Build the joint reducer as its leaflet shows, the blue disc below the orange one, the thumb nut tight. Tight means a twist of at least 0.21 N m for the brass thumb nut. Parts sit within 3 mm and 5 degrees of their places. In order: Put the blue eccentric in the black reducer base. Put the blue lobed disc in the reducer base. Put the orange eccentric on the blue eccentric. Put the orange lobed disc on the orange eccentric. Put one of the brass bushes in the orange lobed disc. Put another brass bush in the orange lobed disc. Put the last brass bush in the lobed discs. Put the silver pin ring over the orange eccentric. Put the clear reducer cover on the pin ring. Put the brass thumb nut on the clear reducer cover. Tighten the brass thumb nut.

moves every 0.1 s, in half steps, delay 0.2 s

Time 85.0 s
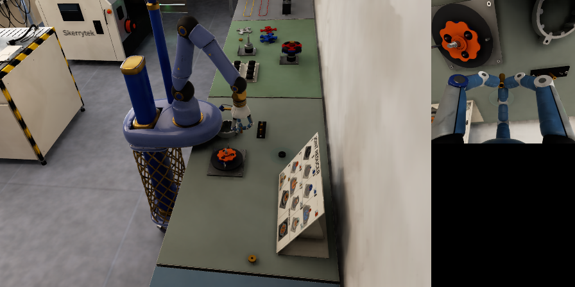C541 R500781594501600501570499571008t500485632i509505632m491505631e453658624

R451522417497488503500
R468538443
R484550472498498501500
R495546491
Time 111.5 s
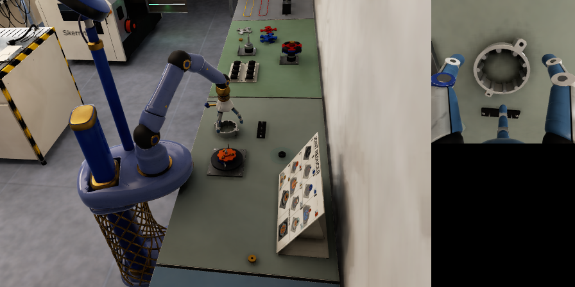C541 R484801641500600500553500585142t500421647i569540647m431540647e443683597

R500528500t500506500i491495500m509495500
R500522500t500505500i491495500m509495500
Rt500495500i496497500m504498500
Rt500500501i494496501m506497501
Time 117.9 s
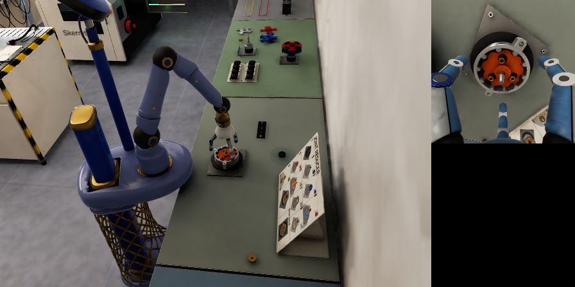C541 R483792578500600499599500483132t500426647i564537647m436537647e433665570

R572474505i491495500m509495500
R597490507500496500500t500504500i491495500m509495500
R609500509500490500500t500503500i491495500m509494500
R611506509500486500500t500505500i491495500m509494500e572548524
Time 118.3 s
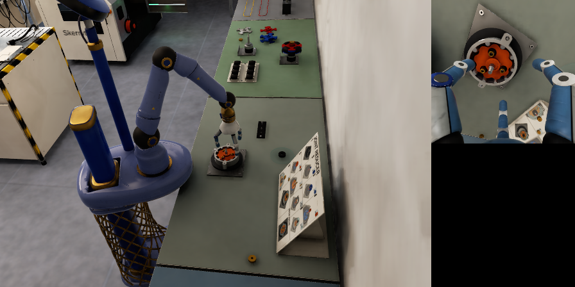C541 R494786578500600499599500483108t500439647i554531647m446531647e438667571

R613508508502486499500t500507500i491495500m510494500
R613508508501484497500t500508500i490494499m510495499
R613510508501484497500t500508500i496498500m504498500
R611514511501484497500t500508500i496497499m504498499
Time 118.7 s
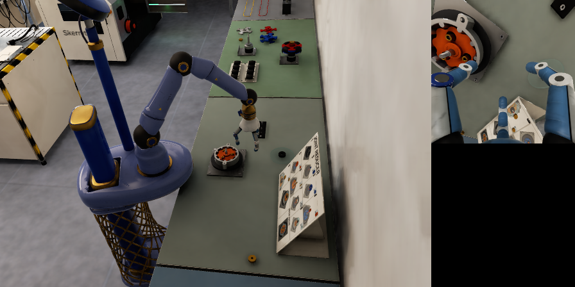C541 R517787580499600499600501493087t500445647i543525647m457524647e454678575

R609520509501484497500t500508499m502499499
R600538508501486497500t500505500
R585558507501488497500t500502500i497498500m503498499
R554570505501492497500t500508499i489494498m510494498
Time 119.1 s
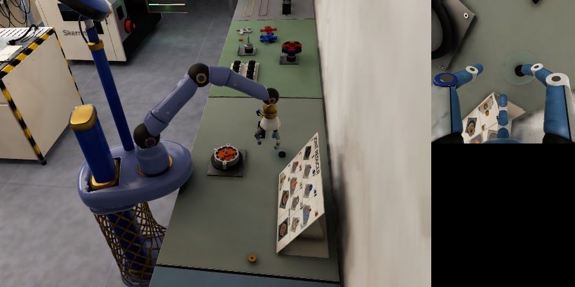C541 R540790582499600499600501504073t500455647i538522646m462522646e469696575

R526568502t500501499i500500499m499500500
R509552501501498496500
R503536501m495503501
R498518501
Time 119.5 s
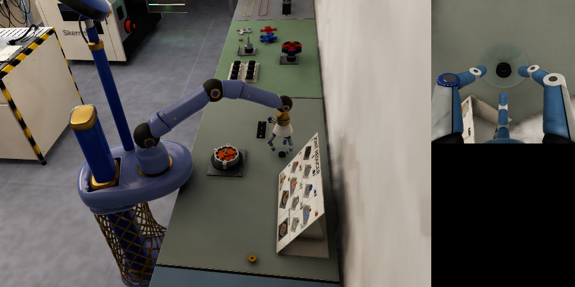C541 R550803583499600499600501509060t500460646i532518645m468518645e476708574

R498506501500500500500
R500498500
hold
hold
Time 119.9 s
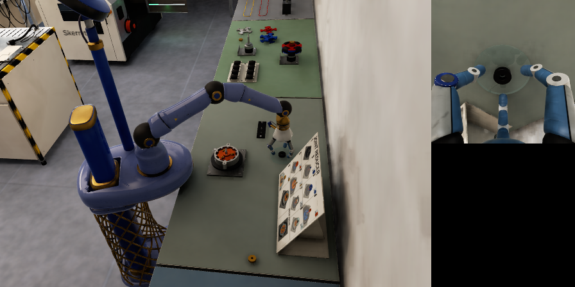C541 R550807583500600499600500509070t500457646i537521645m463521646e477710575

hold
R500508500t500505494i495497493m504498493
R500518500t500509491i490494488m509495487
R501526497t500512488i490494489m510494488
R501528497t500511492i490495493m510494493
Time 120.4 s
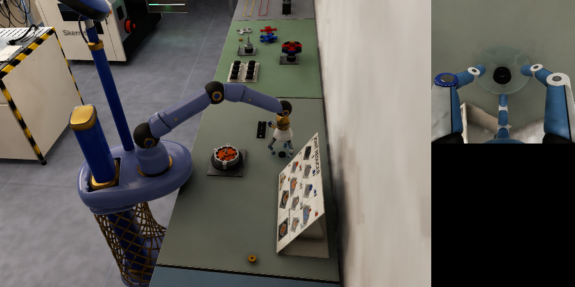C541 R550808583500600499600500509064t500460643i534520642m466520643e477711575

R500522500t500507495i491495497m509495497
R501516502i491495499m509495499
Rt500502500i495497500m505497500
Rt500505500i498499500m504498500
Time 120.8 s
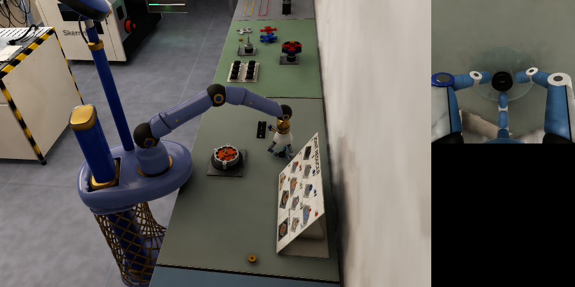C541 R551813583500600499600500509040t500472633i524514633m476514633e478713575

Rt500496502i498499499m502499499
Rt500500499i492496495m507496495
R500500500t500503497i488493492m512493492
R497484499t500506497i488493492m512493492
R497460499t500509496i486492493m514493493
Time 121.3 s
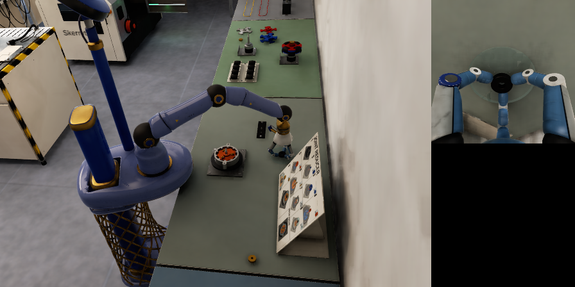C541 R551814583500600499600500509033t500472633i520511632m480511633e478714575

R500434500t500510495
R500414500
R494400500500498500500t500509495m514493492
R480396498
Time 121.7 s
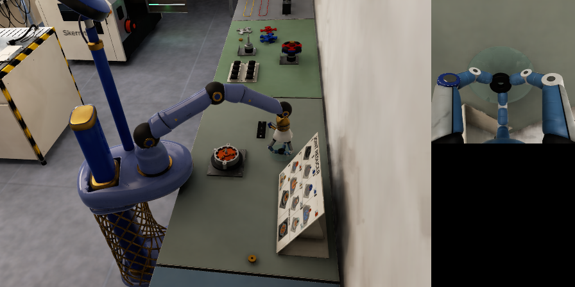C541 R551804583500600499600500509030t500472632i518509633m482510632e476707574

R450410496500496500500
R419436492498494501500e432408506
R397464491499494503500
R387486492
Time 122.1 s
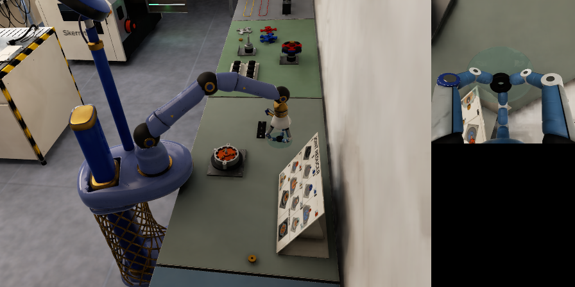C541 R544785582501600500599499512030t500473632i518509633m482510633e465690574

R385496493501496502500
R384498493501494502500
R383500491499494503500
R385502491499496503500
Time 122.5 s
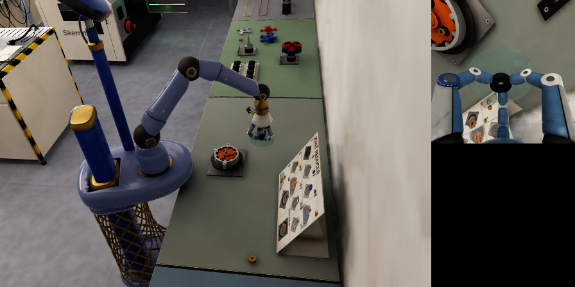C541 R520782581501600500599499515030t500473632i518509633m482510633e449674572

R387504492499496503500
R390506493499496503500
R405514494
R426522494i486492491m513491492
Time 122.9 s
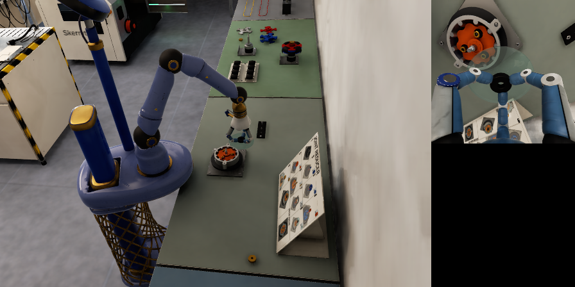C541 R497782579501600499598499519030t500473632i518509633m482510633e434664567

R458526495
R480524498
R496514499
R500506500
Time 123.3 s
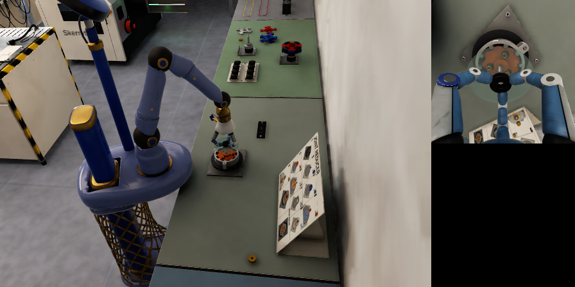C541 R483787578501600499598499519030t500472632i518509633m481509633e431663566

hold
hold
hold
R500508500501500497500
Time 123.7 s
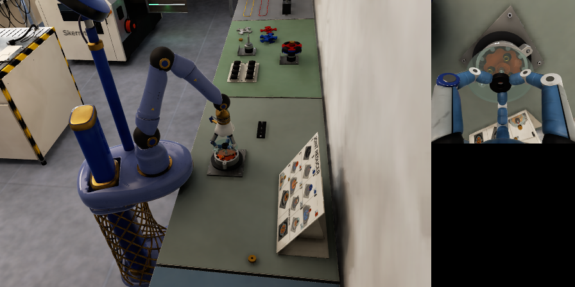C541 R483788578500600499598500519030t500472632i518509633m481509633e432663567

R501518502502500493500
R501522502
R500522500
R502524499
R500528500
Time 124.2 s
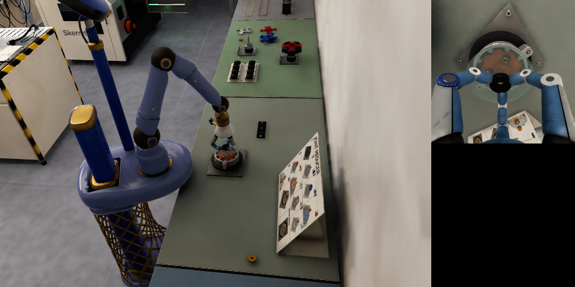C541 R483791578503600500598497519030t500472632i518509633m481509633e433664568

R500526500
R500520500
hold
hold
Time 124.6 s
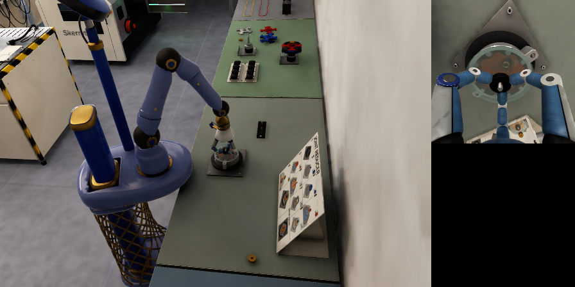C541 R484798578503600500598497519030t500472632i518509633m481509633e438667570

Rt500507498i490494494m511494494
R500498500t500502499i496498498m504498498
R500496500t500500501i501500500m499500500
R500492500t500499501i501501500m499501500
R498476501t500498503i502501500m499501500
R499460496m498501500
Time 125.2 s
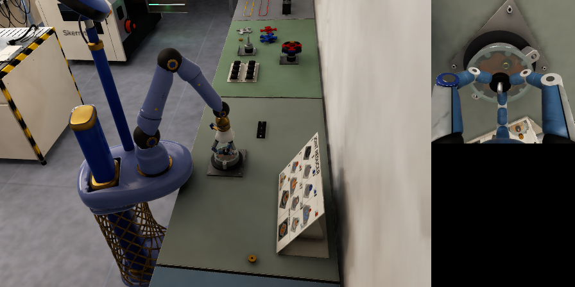C541 R484798578503600500598497519033t500471633i519510633m480509633e437666570

R502448476t500494507i506504499m494504499
R507446451t500489511i514509508m486509508
R511462420500498500500
R516482397t500494504
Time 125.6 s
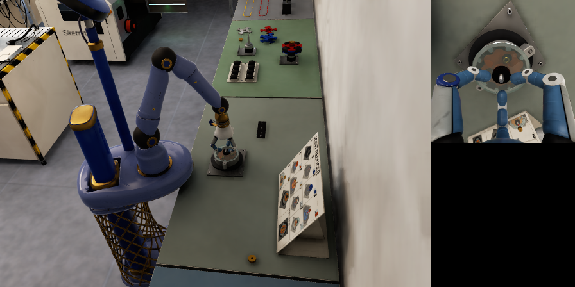C541 R484789575504600500598496519041t500466638i522512633m477512633e430662564

R516498387498496501500t500499499m497503502
R516502385498496501500t500502496
R516504385498496501500t500502496
R516504387498496501500t500502497
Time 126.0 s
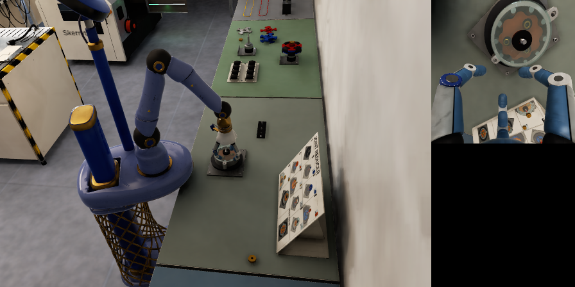C541 R487786554503600500598497522063t500459645i534519641m466519641e431662556

R516506385499496503500
R516504387499496503500e538514468
R516504385498496501500e537518466
R516504387498496501500
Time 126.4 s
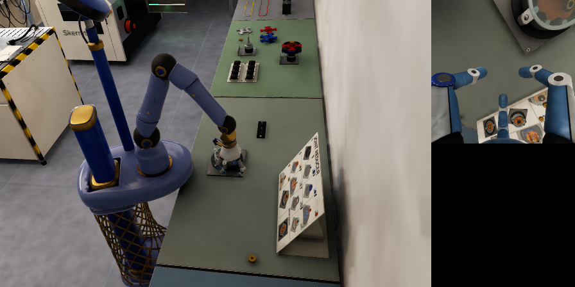C541 R490787530502600501597498524062t500461641i534519641m466520641e438664549

R516504385498496501500
R516504385498496501500
R514504387498496501500
R514504387498496501500
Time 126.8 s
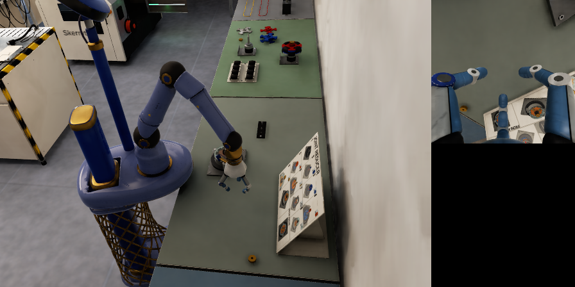C541 R493787506501600501596499528062t500461641i534519641m466520641e446669539

R516504387497496499500
R516504387497496499500
R516504387498496501500
R516504387498496501500
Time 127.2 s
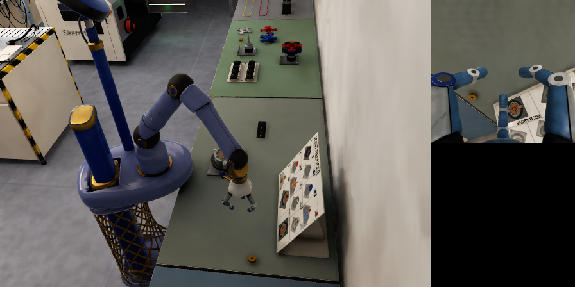C541 R497788482500600501595499531062t500461641i534519641m466520641e453677526

R516508387497496499500
R515514389497496499500
R514532400
R513552413498498501500
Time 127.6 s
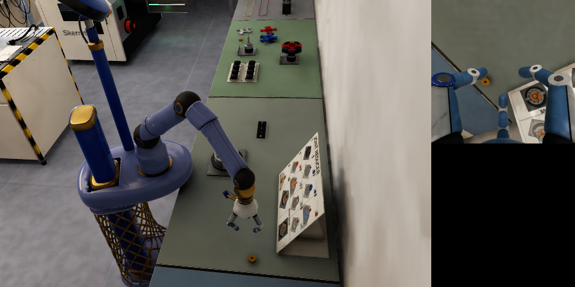C541 R500790458500600500594500534062t500461641i534519641m466520641e457689512

R508566442e521570457
R506568473e518552477
R504554492
R503536501
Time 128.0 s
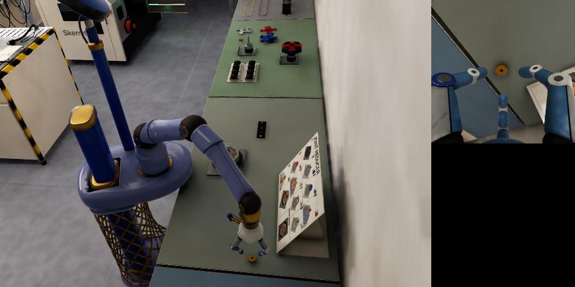C541 R502801442498600500594501535062t500461641i534519641m466520641e461704502

R501516502499500498500
hold
hold
hold
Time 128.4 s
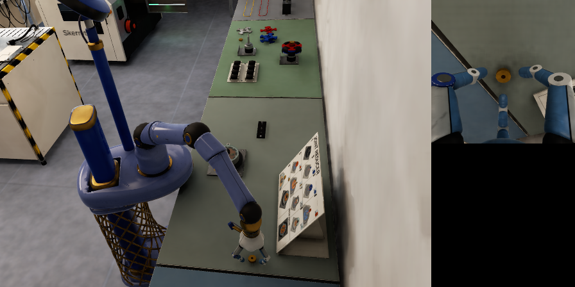C541 R502807442499600500594501535062t500461641i534519641m466520641e462706501

hold
R501510502t500504495i495498493m505497493
R501520504t500511491i491495491m510494491
R501526502t500511492i490495492m510494492
R501528502i491495497m509495497
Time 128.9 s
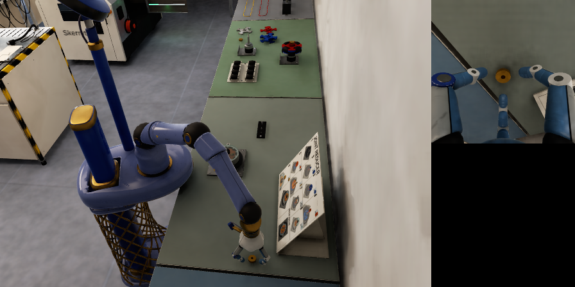C541 R502809442499600500594501535056t500464639i531518638m469518638e462707501

R500524500i491495499m509495499
R498518501t500502500i491495500m509495500
R498510501t500504500i496497500m505497500
Rt500505500i496498500m501500500
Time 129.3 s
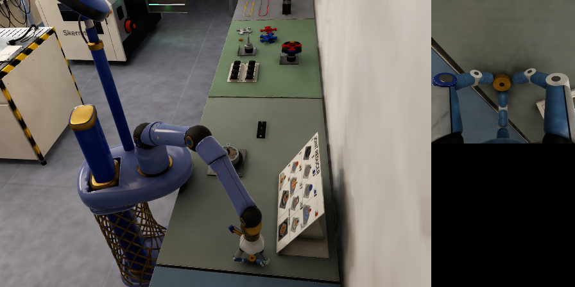C541 R502814442499600500594501535033t500473633i520512633m480512633e463710500

Rt500501500i499500500m501500500
Rt500503498i495497497m505497497
R502496499t500505496i492495494m509494494
R500482500
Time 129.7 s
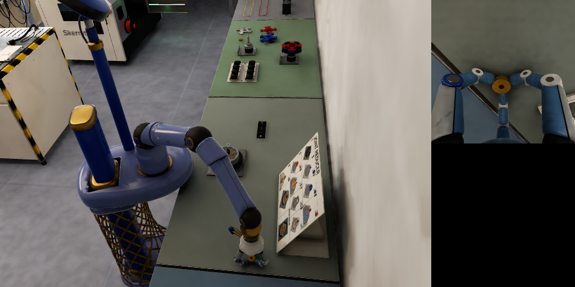C541 R502815442499600500594501535027t500475633i517510633m483510633e463710500

R500460500t500506497i492495495m508495495
R498436501i493496497
R501416502500496500500
R500402506500484500500t500507497i492496496m508495496
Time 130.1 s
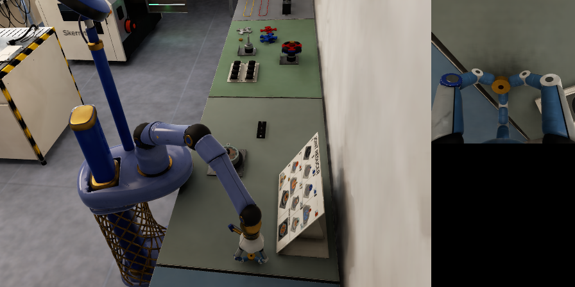C541 R502810442500600500594500535024t500476632i515509631m484509632e462707501

R498398518500470500500t500508497i491495495m509494495
R493414547501450502500t500509496i490494494m510494494
R489436578501432502500i490493493m511493493
R485464598501418502500
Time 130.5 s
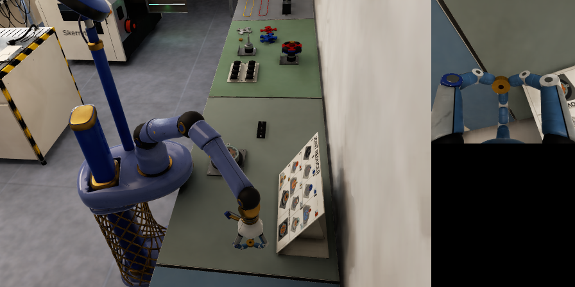C541 R502788447500600499584500554024t500476632i515509632m485509632e457692507

R484484609503408501500e467436553
R484498613503404501500
R484500613501406502500
R483500611501406502500
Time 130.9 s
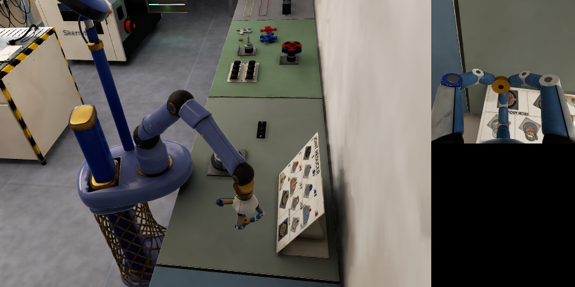C541 R499783469500600500535500594024t500476633i515509632m485510632e449678518

R484500613501406502500
R486500613501406502500
R486498613501406502500
R483498611503408503500
